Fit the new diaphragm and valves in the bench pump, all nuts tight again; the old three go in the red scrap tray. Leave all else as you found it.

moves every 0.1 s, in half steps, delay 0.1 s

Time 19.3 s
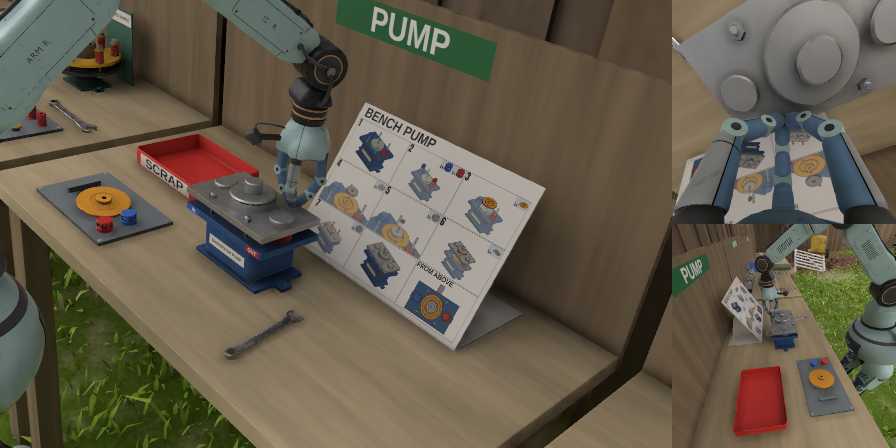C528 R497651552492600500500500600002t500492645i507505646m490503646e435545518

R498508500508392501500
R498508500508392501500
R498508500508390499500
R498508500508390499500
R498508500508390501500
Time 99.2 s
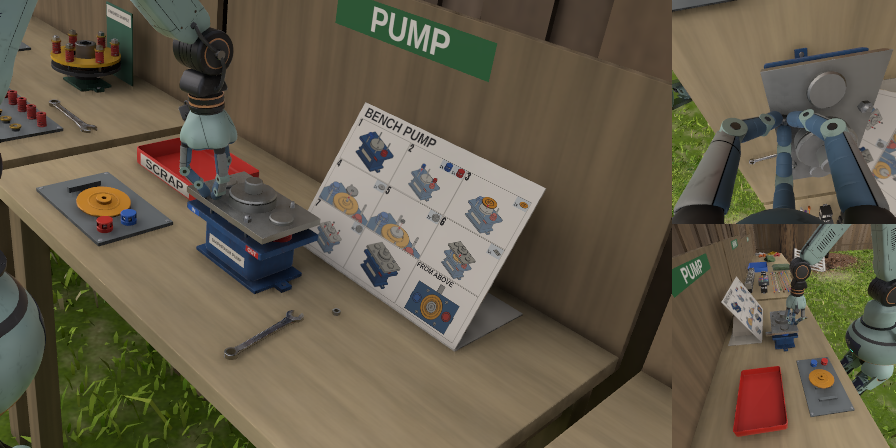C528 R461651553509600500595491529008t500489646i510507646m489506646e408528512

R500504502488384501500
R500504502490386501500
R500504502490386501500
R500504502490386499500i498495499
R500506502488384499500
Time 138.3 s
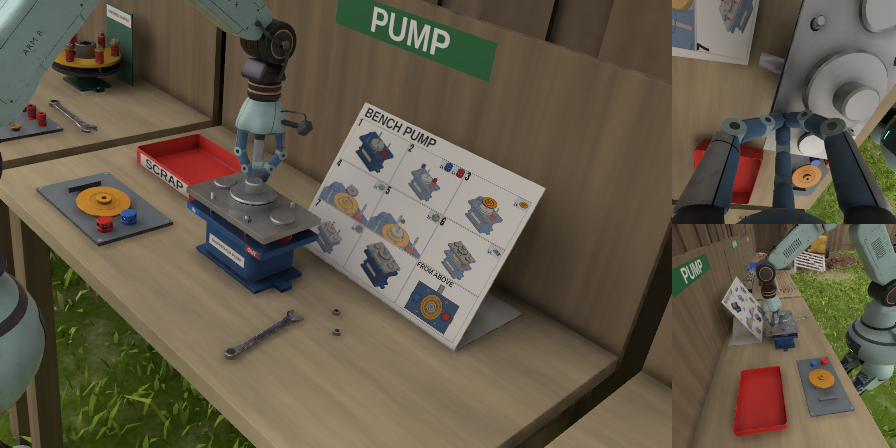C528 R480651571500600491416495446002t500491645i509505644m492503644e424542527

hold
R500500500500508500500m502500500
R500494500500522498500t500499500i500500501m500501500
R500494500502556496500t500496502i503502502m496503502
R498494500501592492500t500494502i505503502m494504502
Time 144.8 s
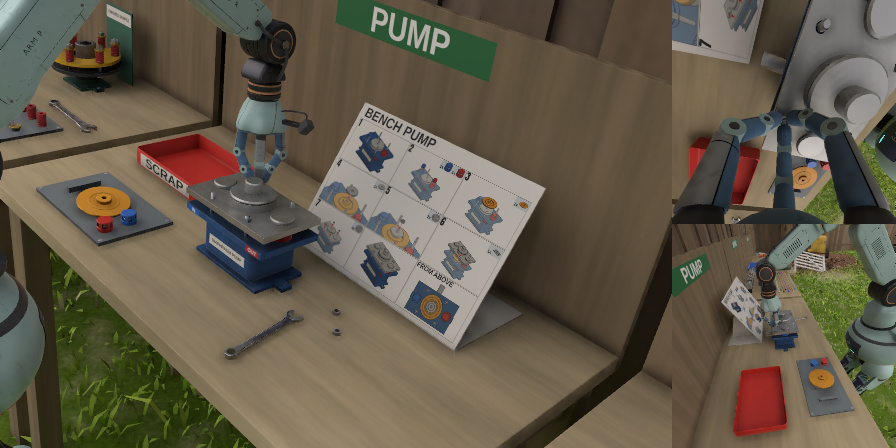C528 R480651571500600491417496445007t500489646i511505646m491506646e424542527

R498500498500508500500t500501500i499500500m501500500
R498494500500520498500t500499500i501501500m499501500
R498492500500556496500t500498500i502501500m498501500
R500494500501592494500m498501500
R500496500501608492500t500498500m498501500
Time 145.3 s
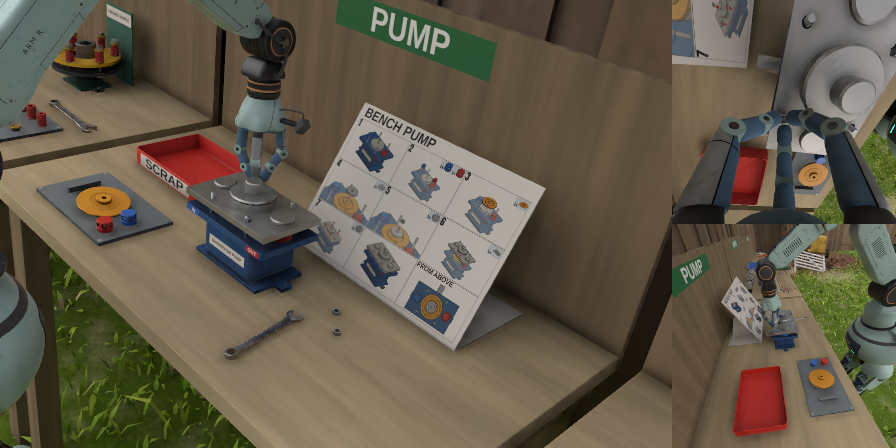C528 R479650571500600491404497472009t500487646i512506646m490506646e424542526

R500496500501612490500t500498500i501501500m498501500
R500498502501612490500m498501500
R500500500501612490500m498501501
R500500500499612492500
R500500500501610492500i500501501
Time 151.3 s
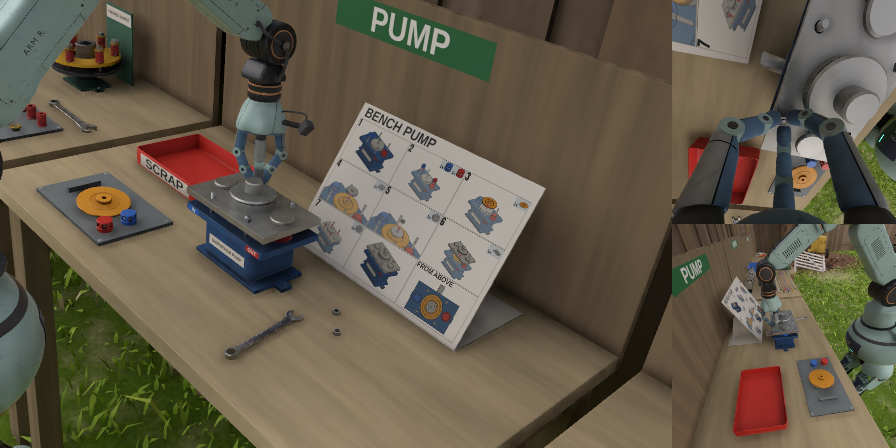C528 R480651571500600491417495445009t500487646i511505647m490506646e424542527

R498498500502508500500t500504499i496498498m503498499
R498492502502522498500t500501500i499499500m501499500
R498490502500558496500t500499500i501501500m499501500
R500494500499592494500t500497500i502501500m497501500
R502496500501608492500t500498500i504502500m497502500
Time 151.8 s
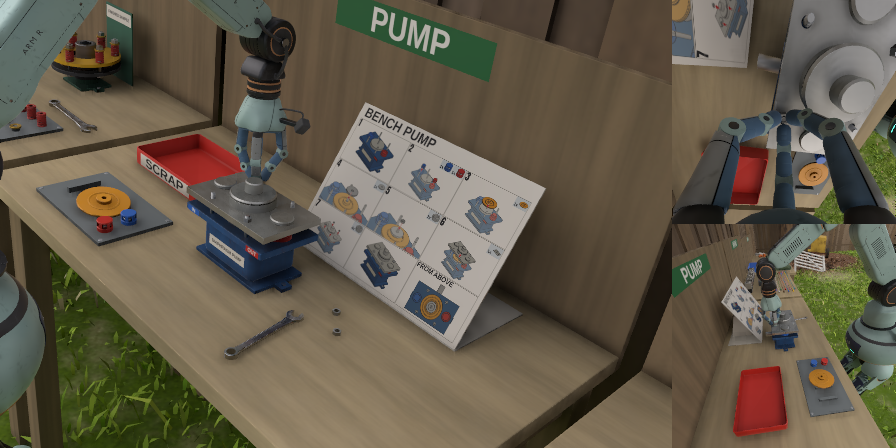C528 R479649571500600491402498482010t500486646i512506647m490506646e424542527

R502496500501612490500t500499500i502502500
R500498500501612490500
R498500500501612490500t500499500m499501501
R500500500501612490500
R500500500501612492500
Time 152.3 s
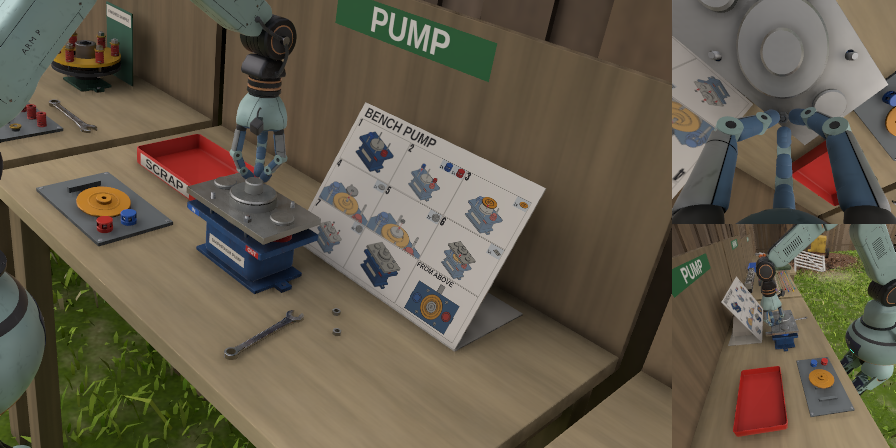C528 R479649571500600492427506568014t500485646i513507647m487507646e424541526

R500500500501612492500
R500500500499610492500
R500500502499612490500
R500500502501614490500
R500500500501612490500
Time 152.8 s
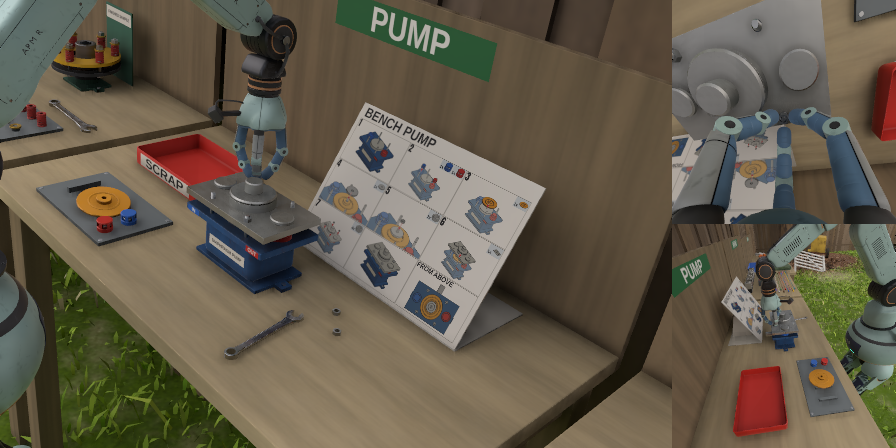C528 R480649571500600491524509597015t500484646i513507647m487508647e424541526

R500500498501610490500
R500500500501612490500
R500500500501612492500
R500500500501612492500
R502500500501610490500
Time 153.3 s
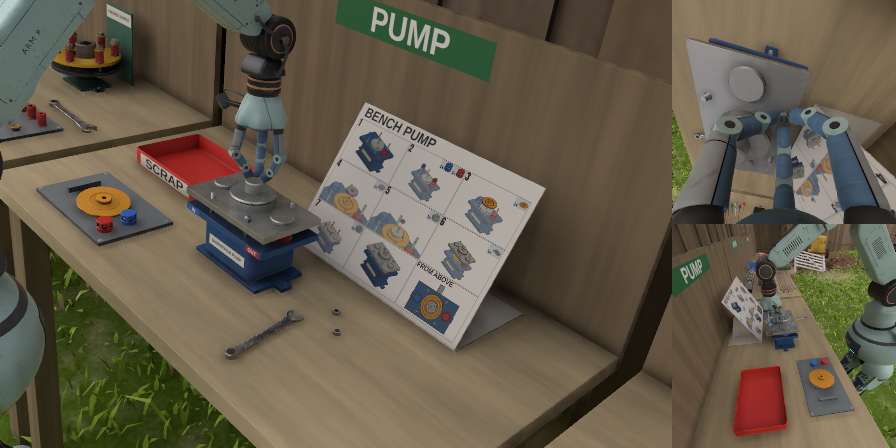C528 R479649571500600491598502518015t500484646i513507647m487508647e424541526

R500500500501610490500
R500500500501610490500
R500502500501612490500
R500504500501612490500
R500504500501612492500
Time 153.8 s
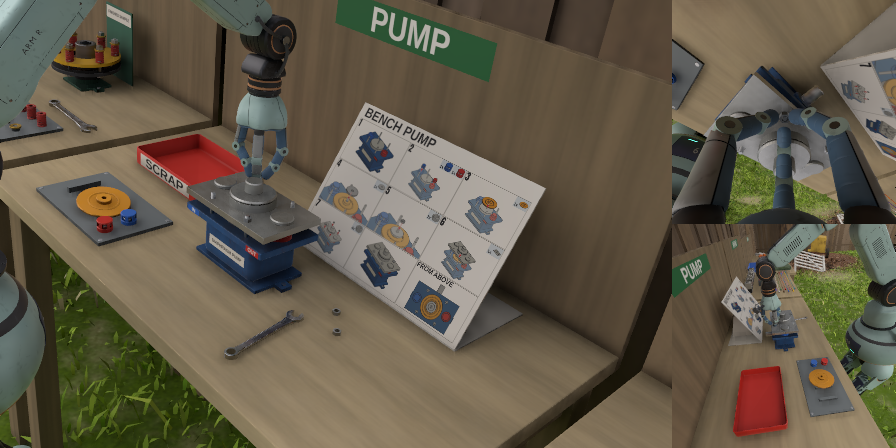C528 R480649571500600491565493424015t500484646i513507647m487508647e424541526

R500506500501606492500
R500508498501582492500
R500512498499552494500
R500508500500524498500
R500504500500508500500
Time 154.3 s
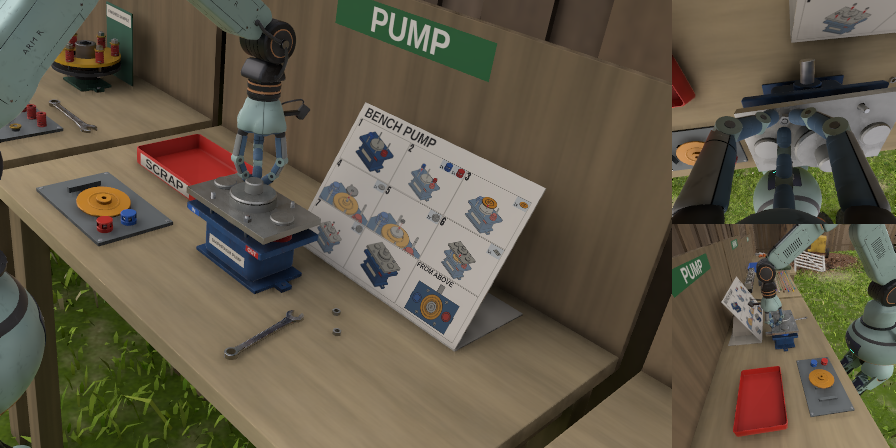C528 R480651571500600491507491401015t500485646i514508647m487508647e425542527

hold
hold
R500500500500492500500t500504501i495497500m505497500
R500500500500482502500
R500500500500474502500t500504500i497498499
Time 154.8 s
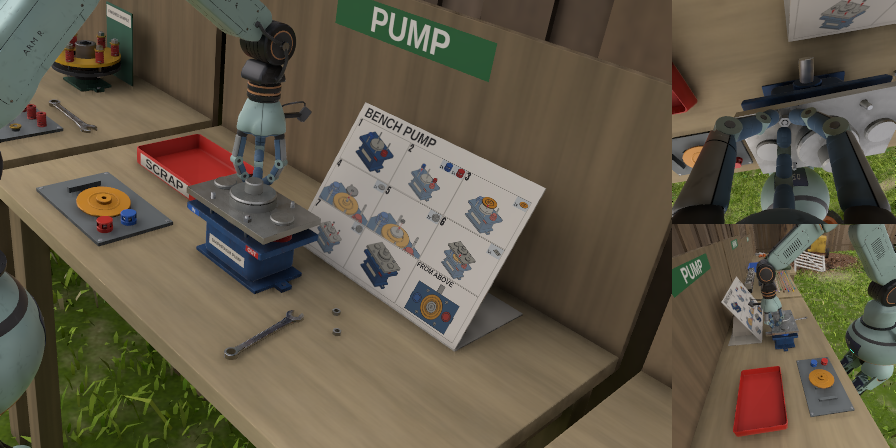C528 R480651571500600492510492401012t500486647i513507648m488507647e425542527

R500502500498462504500t500502499i496498498m503498498
R498502500499432506500t500505497i492495495m507496495
R500502500499404508500t500504498i493495496m506497496
R500500500499392508500t500504498i493495496m507497496
R498500500499390510500m507497497
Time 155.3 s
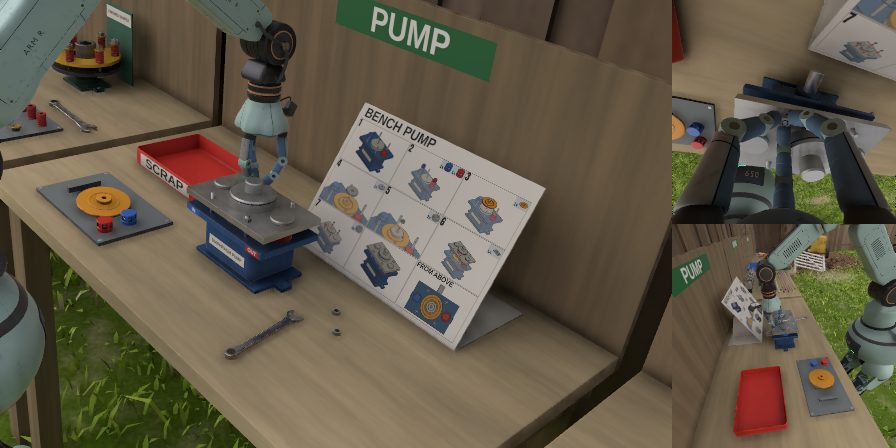C528 R480651571500600491573494432009t500488647i511507647m489506647e424542527

R500500500499388510500
R500502500499388510500m507499497
R500502500501388510500i494494496
R498500500501388510500
R498500502499388510500i495494497
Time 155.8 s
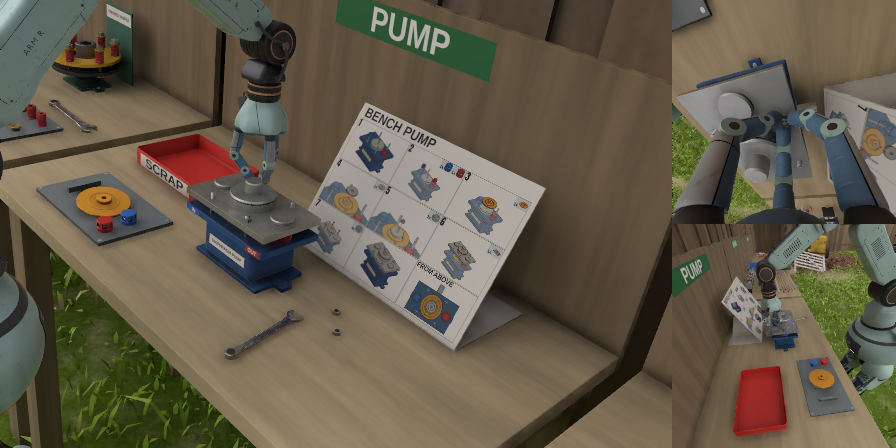C528 R480651571500600492598502518009t500488646i511507647m489506647e424542527

R500500502499388510500
R500500502499388510500
R498500500499388508500
R498502502499388508500
R498500502499390510500
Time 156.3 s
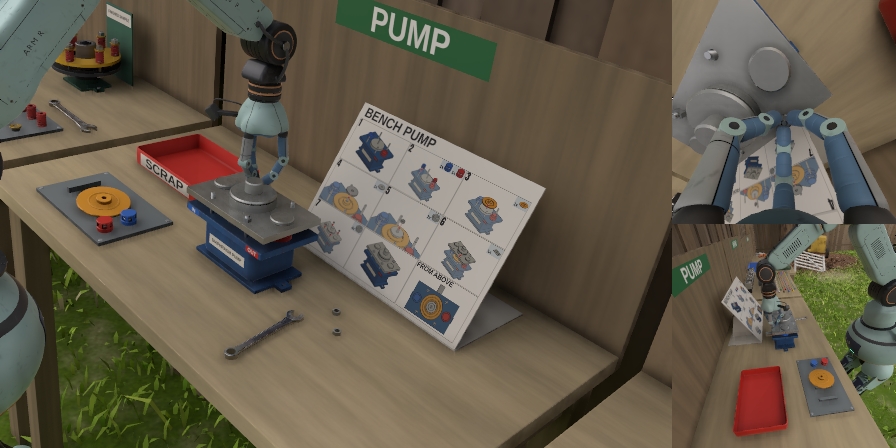C528 R480651571500600491533508594009t500488646i511506647m489506647e424542527

R498500500499388510500
R498500500499388510500
R498500500499388510500
R498500500499390510500i495497498m508499497
R498500500499388508500
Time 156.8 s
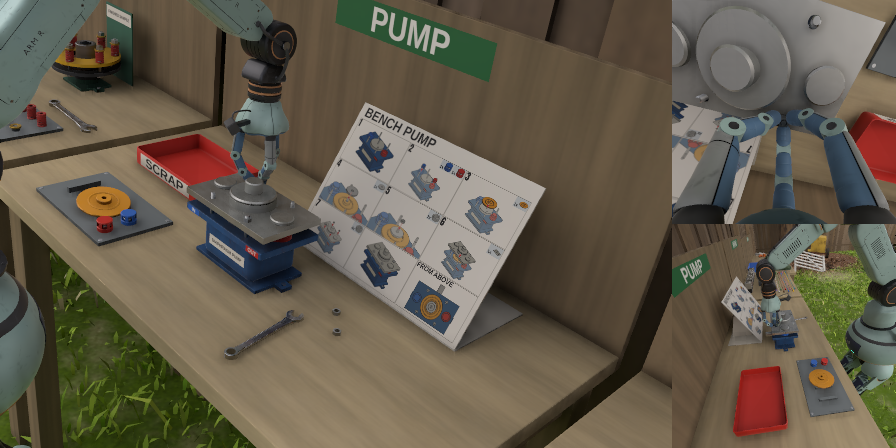C528 R480651571500600492435506576009t500487647i511506647m489506647e425542527

R498502500499388508500
R498500500499388510500
R498500500499390510500
R498500500499390510500
R498500500499396508500
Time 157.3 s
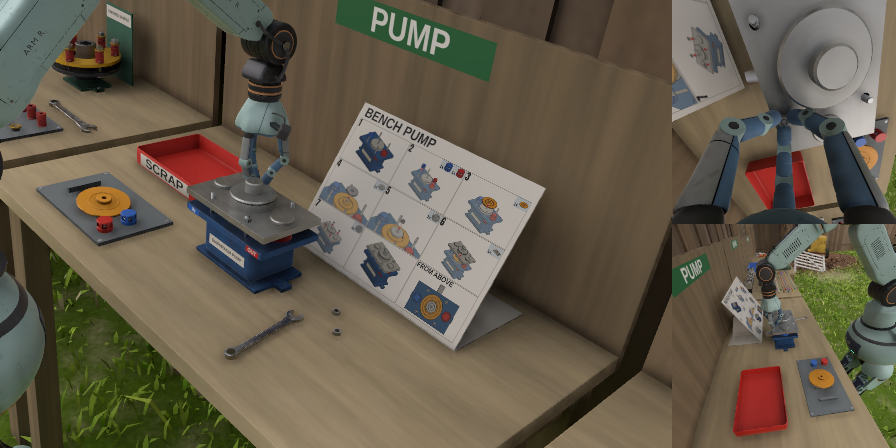C528 R480651571500600491402498482009t500487647i512506647m490506646e425542527

R498498500500434504500
R498494500500476502500m505498498
R500488500
R500484500500500500500
R500484500t500504498i495498498m503497498
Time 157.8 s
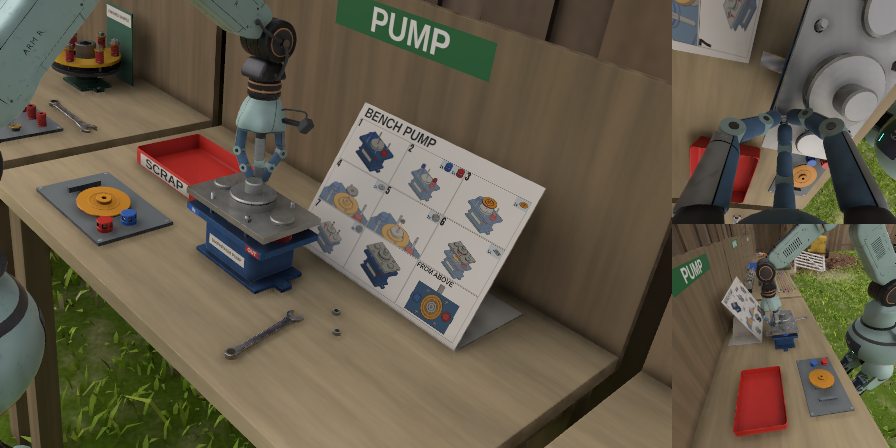C528 R480649571500600491416495445002t500490645i509504646m494505645e424541526

R500484502t500501500i496499498
R500490502t500502502i497499501m501498502
hold
Rt500503501i497499501m502498501
Rt500502499i497499499m502498499
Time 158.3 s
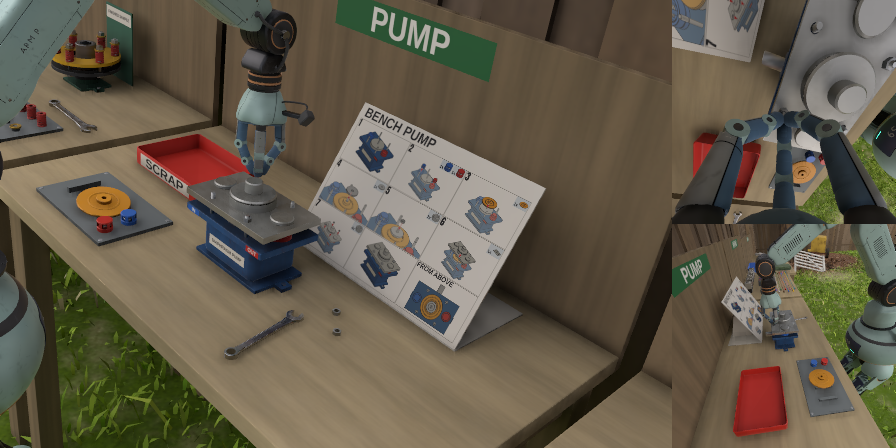C528 R480647571500600491417495445000t500491648i508504648m493504648e423541526

R500500500500508500500t500504498i494498497m505497497
R500500500500544496500t500501498i497499497m502499497
R500502500501582494500t500496499i503502499m496502499
R498502500501600492500t500492500i507504500m493504500
R500502500501602492500t500493500i507504500m493504500
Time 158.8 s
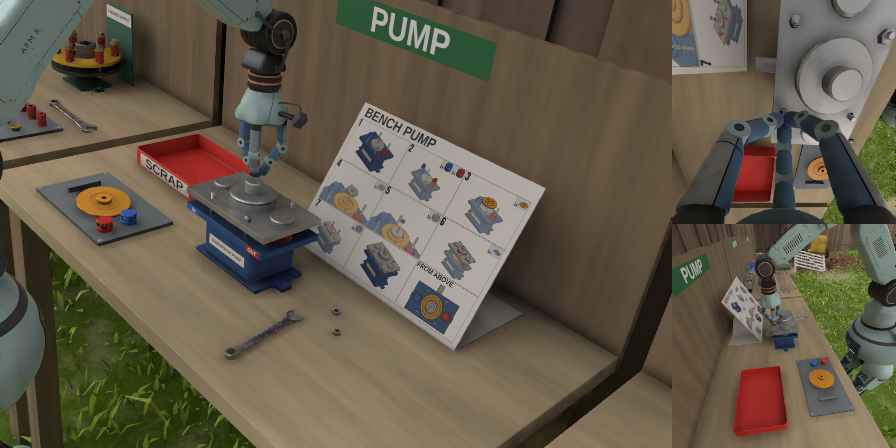C528 R479647571500600492400499493006t500488646i509505646m491505646e423541526

R500502500499604492500
R500502498499606492500i502502500
R500502500501606490500
R500504500501604490500
R500504500501604492500
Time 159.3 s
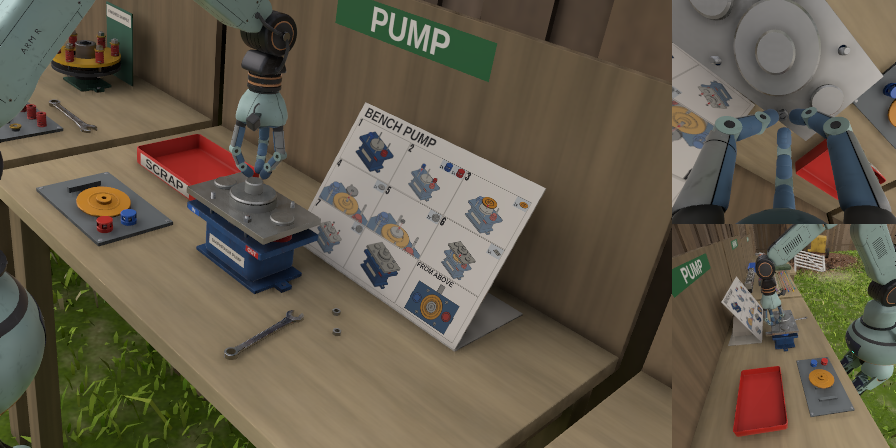C528 R479647571500600491439507579016t500484646i514508647m486508646e423541526

R500504500501604492500
R500504500501604492500
R500504500501604492500
R500504498499604492500
R500504498499604492500
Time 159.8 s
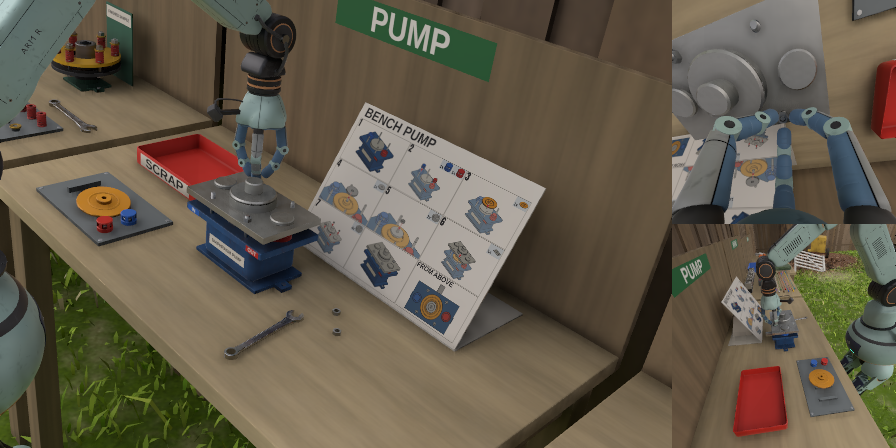C528 R479648571500600491532508594016t500484646i514508647m486508646e424541526

R500504500501602492500
R500506500501598492500
R500508500501562494500
R500510500500522498500
R500510500
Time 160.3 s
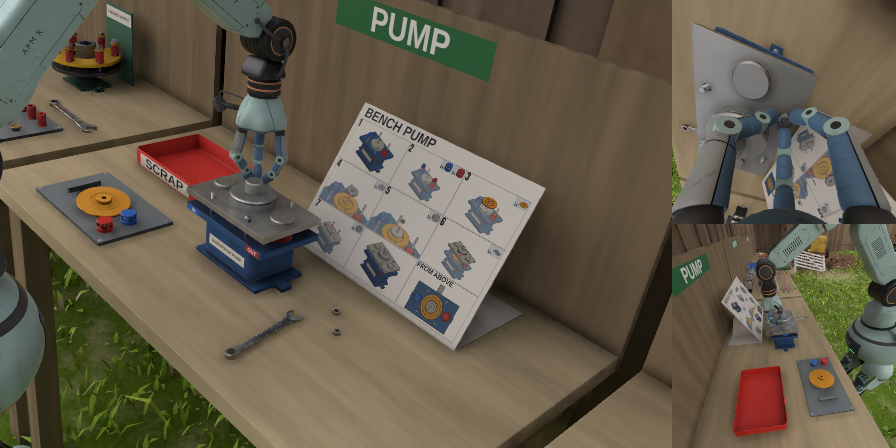C528 R479650571500600492583505555016t500484646i514508647m486508646e424542527

R500508498
hold
hold
Ri501500500
hold
Rt500505500i496497500m504498500
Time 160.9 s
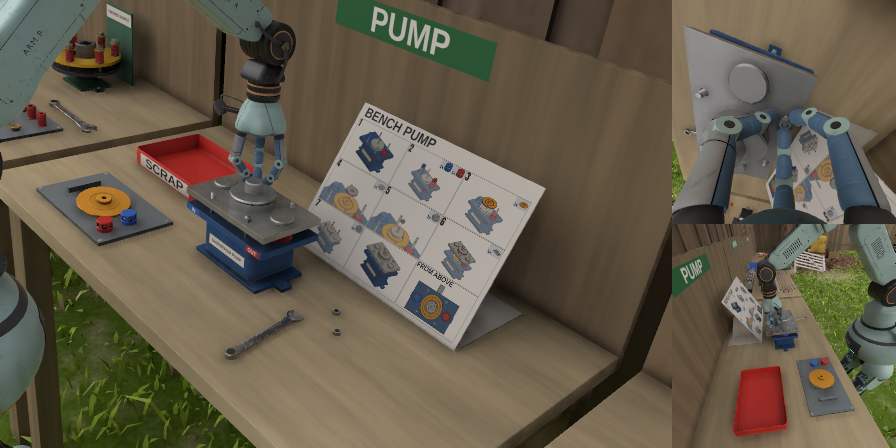C528 R479651571500600491583505555016t500484646i513508646m486508646e424542527

R500502500500492500500
R500502502500484500500t500505500m504498500
R500502500500474502500t500505500i501500500m499500500
R500502500500462504500t500502499i497498499m505498498
R500502500499432506500t500504497i495496497m508496496
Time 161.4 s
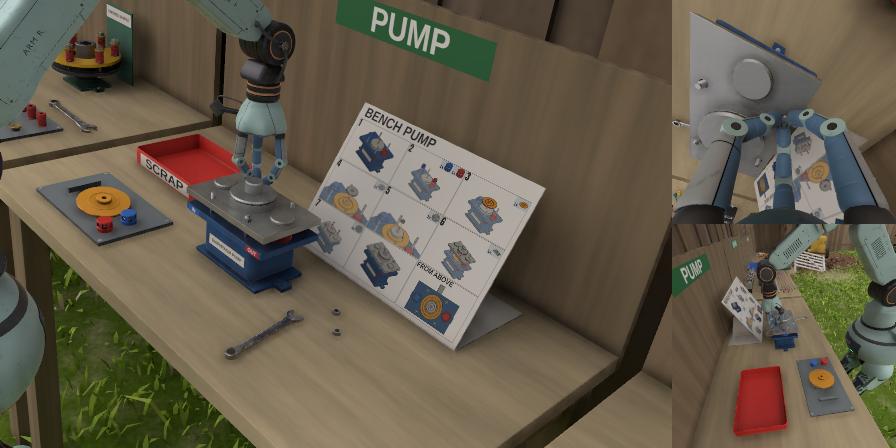C528 R479651571500600492571506570011t500489647i511507647m486507647e424542527

R500502500499404508500
R500500500499392510500m507497496
R500500500499390510500m507498497
R500500502499388508500m507499497
R498500502499386508500
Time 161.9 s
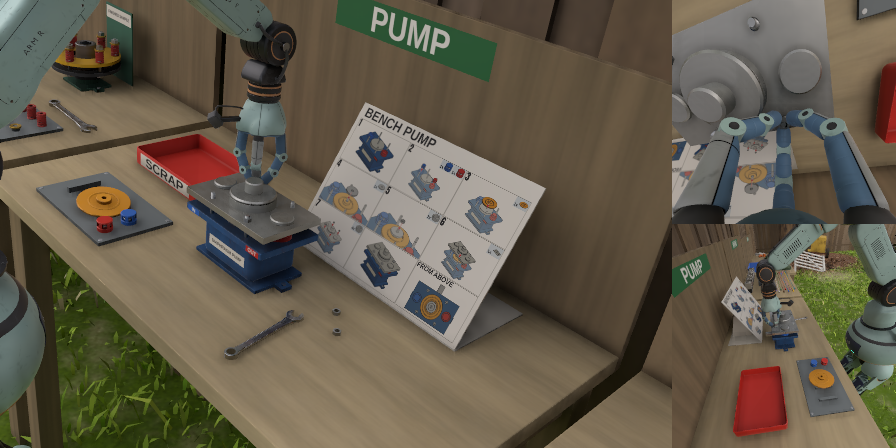C528 R480651571500600491471508595009t500488646i511505646m488507646e425542527

R498500500499388510500
R498500500499390510500
R498500502499388510500
R498500502499390510500
R498500502499388510500
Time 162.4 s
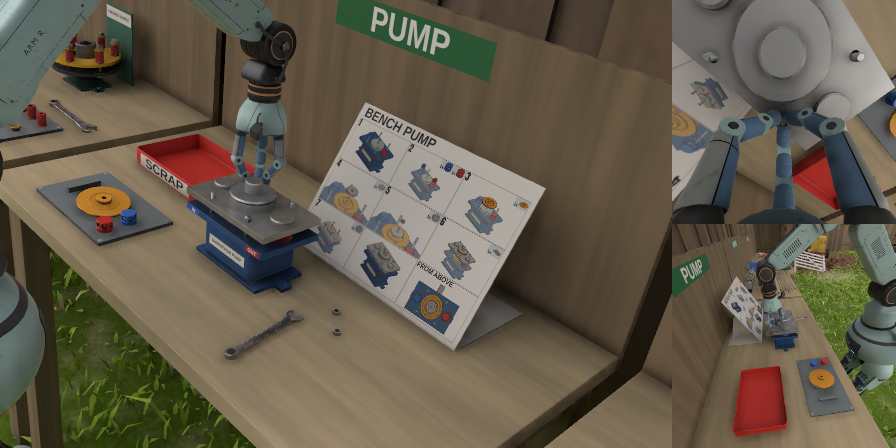C528 R480651571500600491403502523009t500487646i511504646m489507646e425542527

R498498500501388508500i495500498m504498498
R498498500501388508500
R498498500499394508500
R498496502499434506500
R496494502500478504500i495497498m503498499
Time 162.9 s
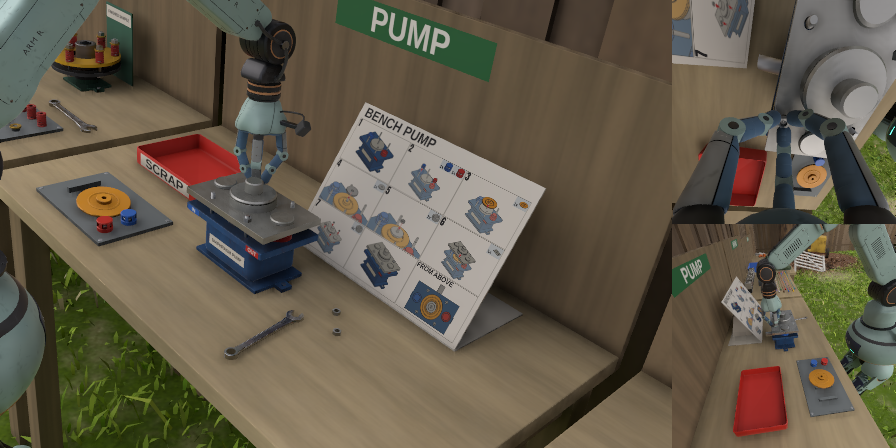C528 R480651571500600491416495447009t500487646i511506646m489506646e424542527

R498490500
R498486500500500500500
R498484502i496497497
R500484502t500504499i496497498
R500490500
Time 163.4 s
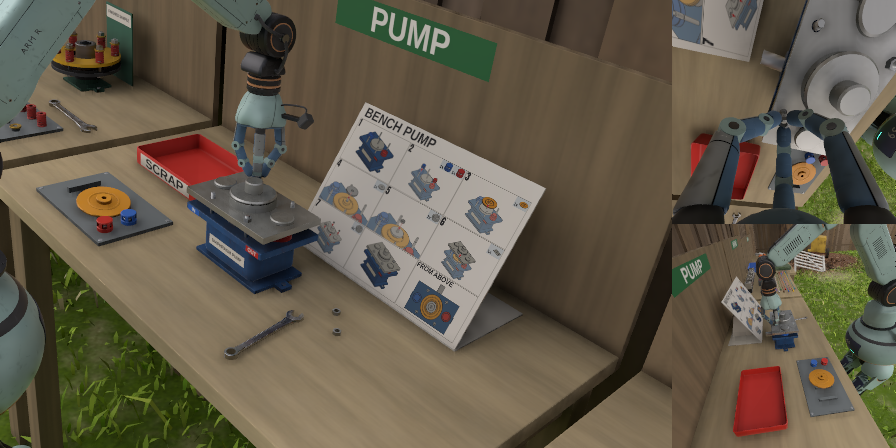C528 R479647571500600491417495445010t500488646i511506646m488507647e423541526

R500496500m504498498
hold
hold
R514482484502534496500
R532468466501568494500
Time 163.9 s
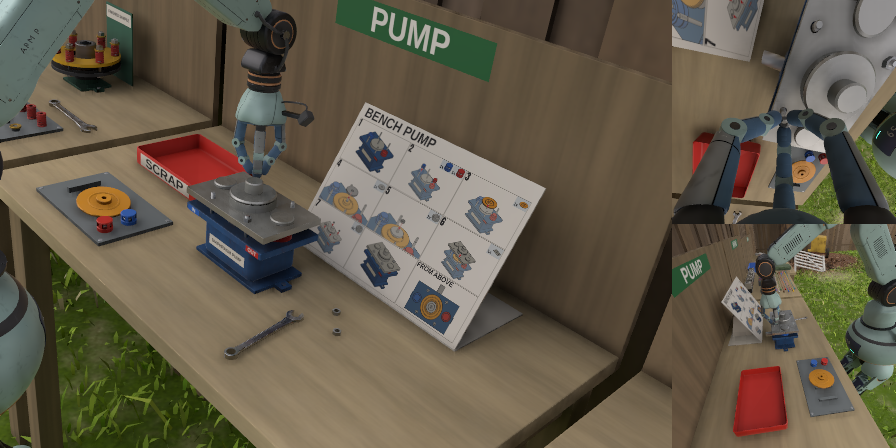C528 R480645570500600492412496454010t500488647i511506647m488507647e423540525

R552474443503580494500
R566488428503582496500t500504498i495497497
R573498421503582496500i495496497m504497498
R575502418501582494500
R573506419501582494500t500505498
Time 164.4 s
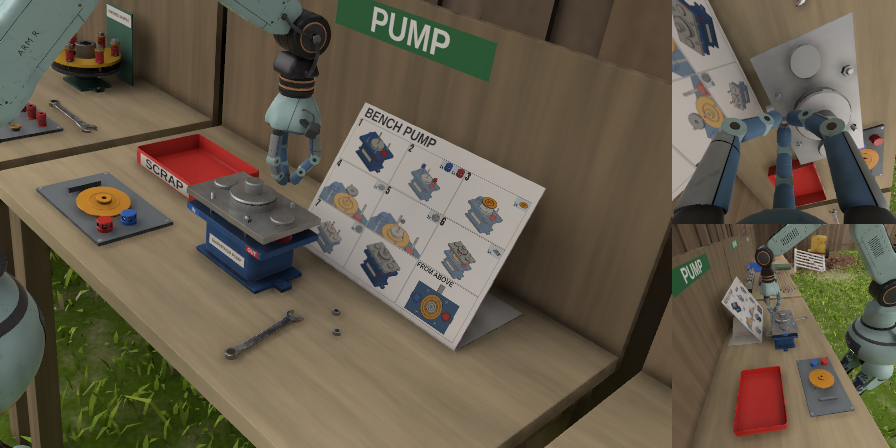C528 R498642552500600494404501528009t500488647i511506647m488507647e429541517

R573512419502582496500
R575520418502582496500
R575524422502582496500
R571532425502582496500
R568542425502582496500
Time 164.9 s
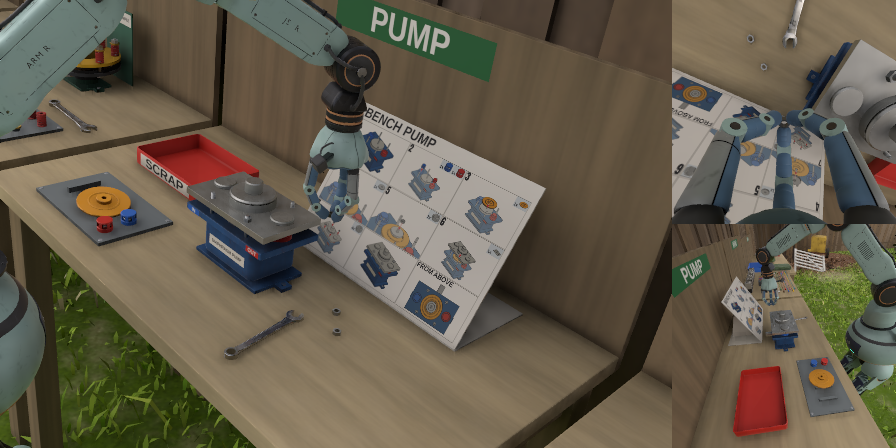C528 R518648531499600496451503587009t500488647i511506647m488507647e443548510

R562556432502582496500
R555568439502582496500
R546582450502582496500
R536592461502582496500
R523588475504580498500
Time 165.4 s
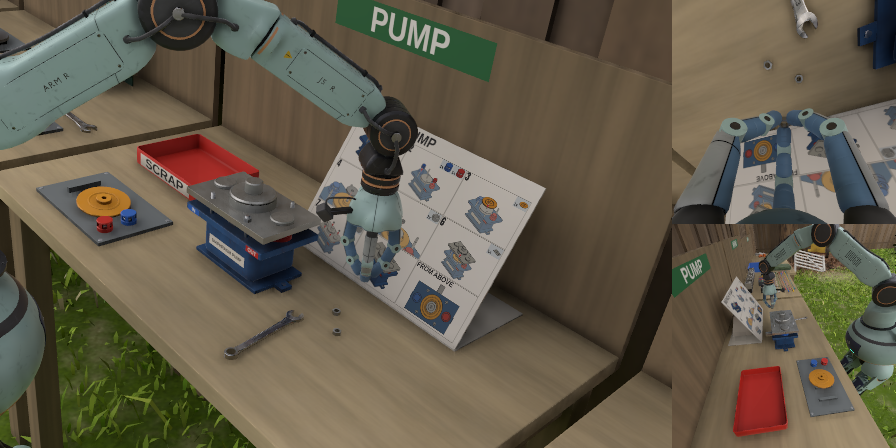C528 R533670515499600498533502594009t500488647i511506647m488507647e457563505

R512578486504580498500
R505558493502568498500
R502540498502552498500
R500526500502526500500
R500518500500508500500t500504498i496497498m503498499
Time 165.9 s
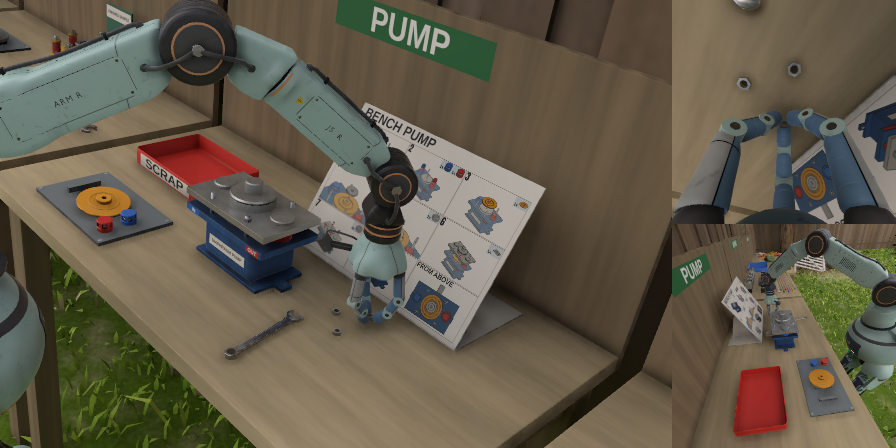C528 R534682514500600500572500570009t500488647i511506647m488507647e462571504

R500510500
hold
hold
hold
Rt500503498i497498498m503498498
Rt500501499i499499499m501499499
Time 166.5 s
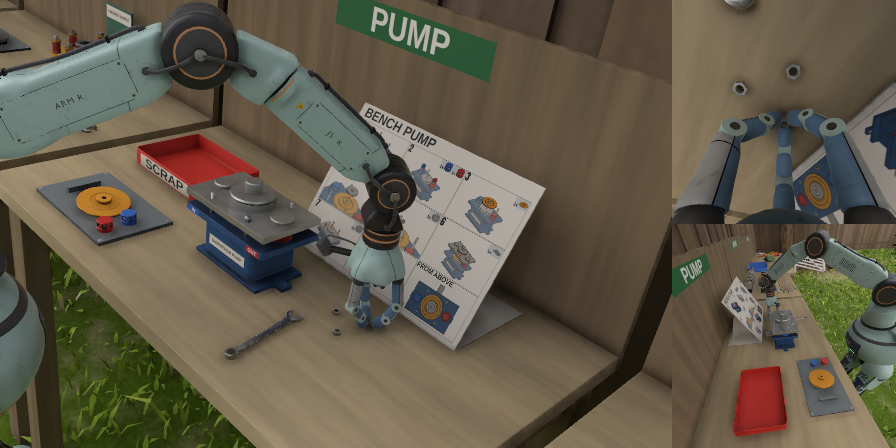C528 R534683514500600500572500569010t500488647i511506647m488507647e462572504

Rt500499500i501501500m499501500
Rt500497500i503502500m497502500
Rt500497500m497502500
hold
R500498500500502500500t500498500m499500500
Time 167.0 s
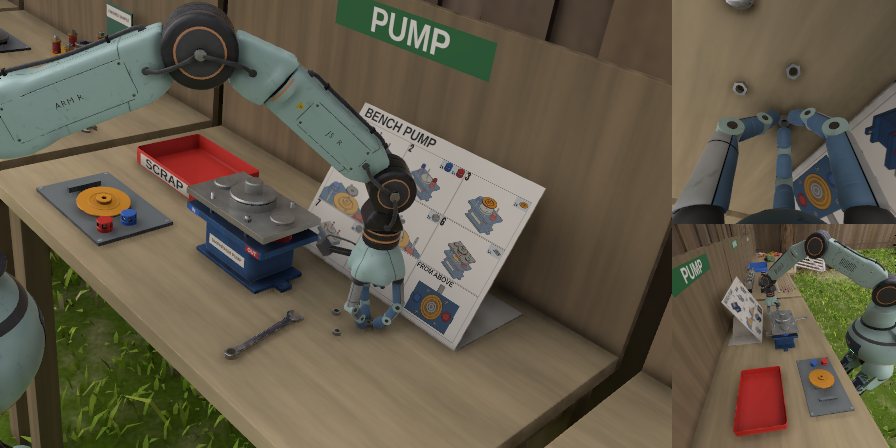C528 R534683514500600500572500569016t500485647i513508647m485509647e462572504

R500484500500508500500m501499500
R500470500500520500500
R498454500502552500500
R496442502504584500500
R489428505504596502500
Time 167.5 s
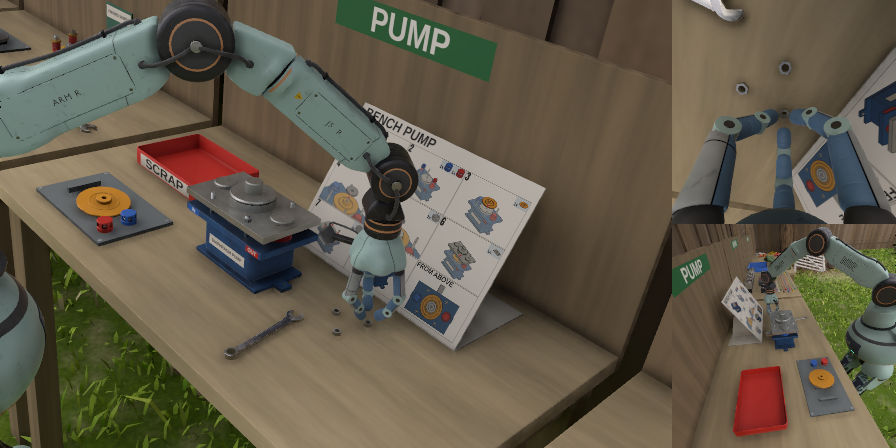C528 R534676514500600501589499546017t500484647i514508647m486508647e459566503

R479416509504600502500
R467414512502600504500
R456416517502600504500
R444428521504600503500
R433438526504602503500
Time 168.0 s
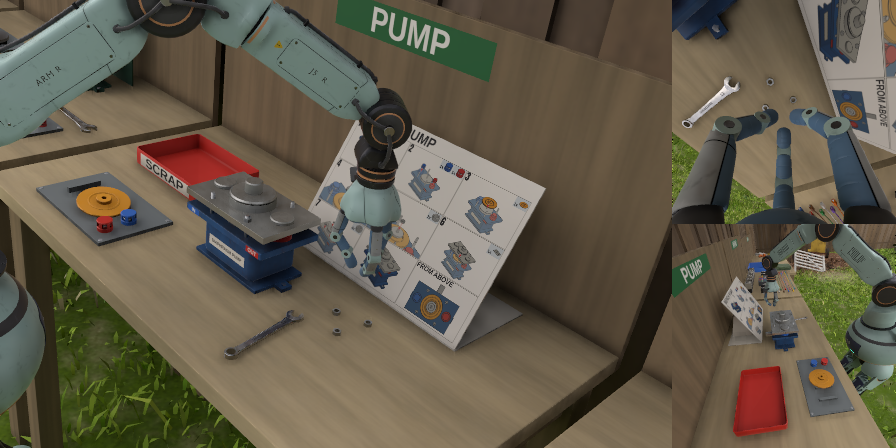C528 R525654517501600503590501456017t500484647i514508647m486508647e446550504

R425450529503600506500
R418460534503602506500
R416474534505600505500
R414482535505600505500
R410488535505602507500
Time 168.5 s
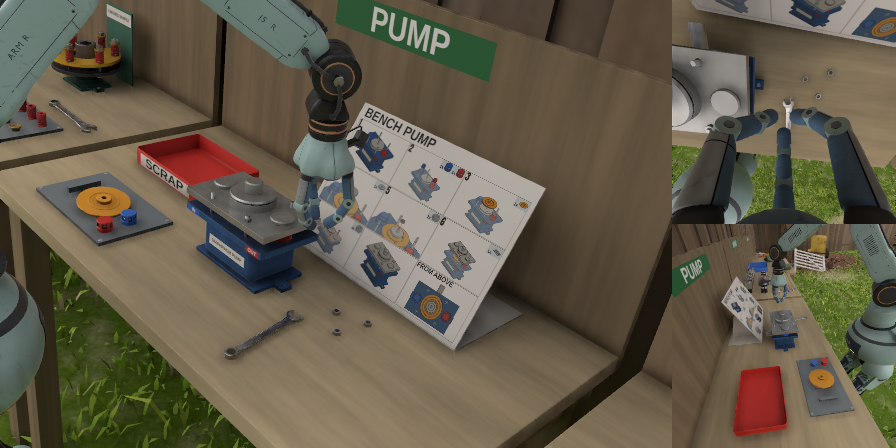C528 R501642526501600506507506400017t500484647i514508647m486508647e427535505

R412496535505598507500
R416506534503600510500
R423514531503602510500
R448526520505600509500
R469536512505594507500
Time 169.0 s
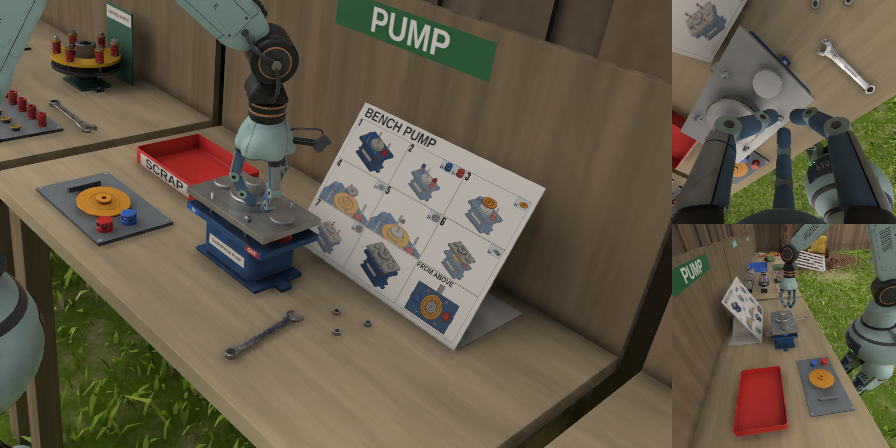C528 R480644534501600508424506435017t500484647i514508647m486508647e415529505

R487536506503558506500
R497528504500522504500
R502520502
R502514502
R500508500
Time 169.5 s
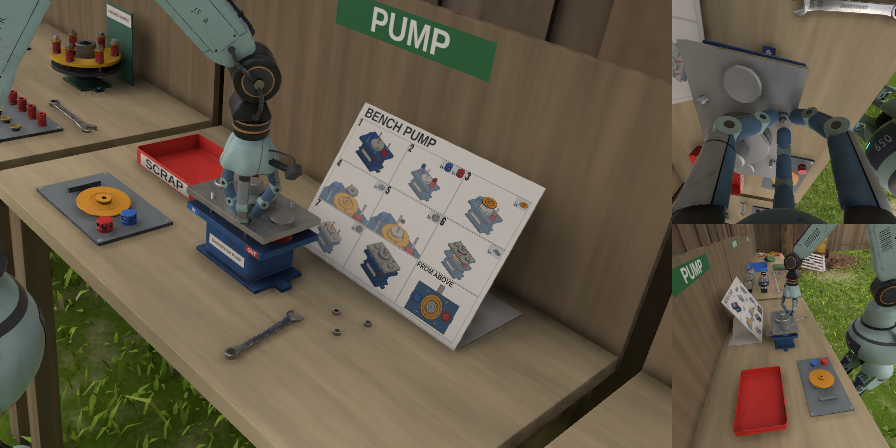C528 R479651535500600509410504457016t500484647i513508646m486508647e418531507

hold
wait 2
R500504502500498500500t500505500i498499501m505498500
R500504502500494498500
R500504500500490498500t500505500i498499501m505498500
R500504500500486500500t500499500m501500500
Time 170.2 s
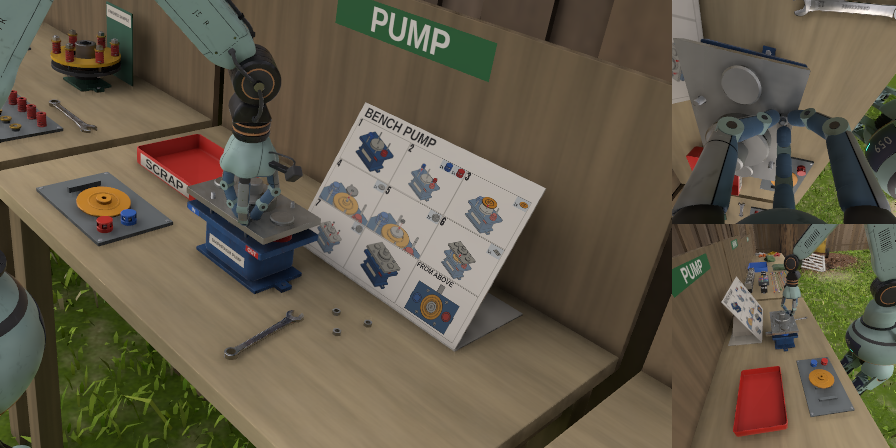C528 R479651535501600508411504455011t500486647i511507646m488507647e417531507

R502506500500476498500t500506497i495497497m507496496
R502506500500462496500t500507496i494496496m508496495
R500504500499432494500i495496497
R500504500499402492500m506497498
R500504500499390490500
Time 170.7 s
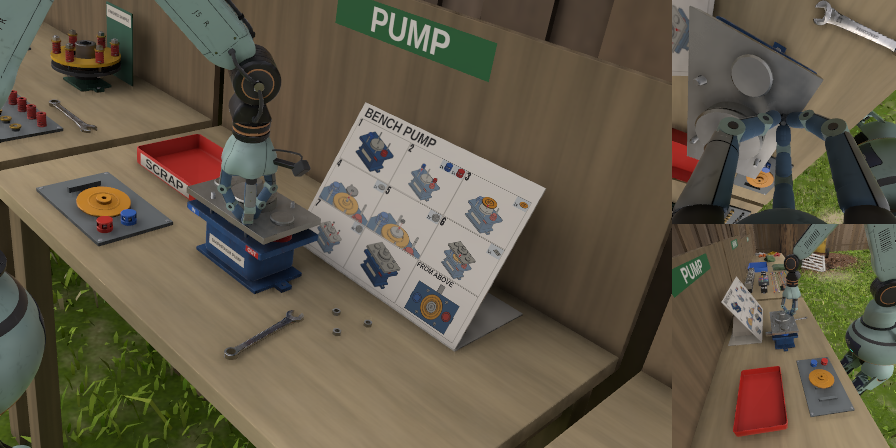C528 R479651535500600509445507417008t500487646i509507645m490505646e418531507

R500504500499394490500i496495498
R500504500499432494500
Rt500504499i495494497m506500498
hold
R502504500500498500500
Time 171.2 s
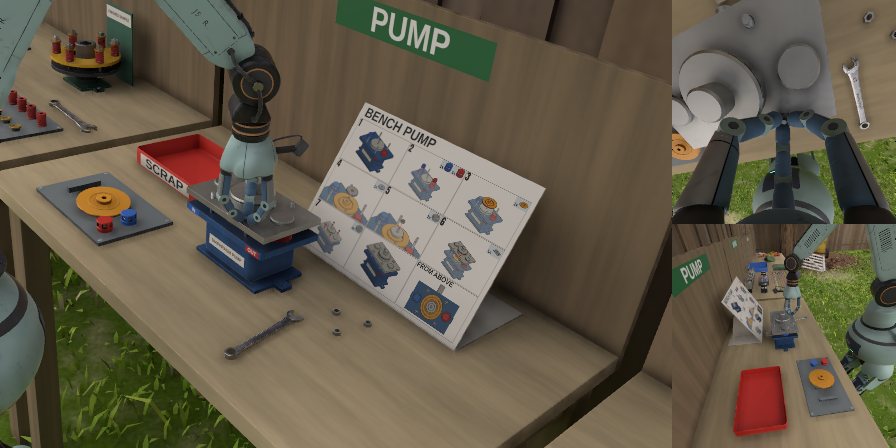C528 R478651535500600509492509401007t500489646i510507646m491504646e417531507

hold
hold
R500506502500472498500
R500506502500442496500i495495497
R502504500499416492500
